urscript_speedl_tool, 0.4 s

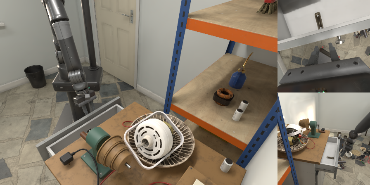R -248 699 731, 24 95 -22, -67 0 -74, 34. Camera 1533, 2 60 80, 100 -4 0

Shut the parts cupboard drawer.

speedl(in_tool([0.000, 0.000, 0.055, 0.00, 0.03, 0.00]), a=5)
rq_move(177)
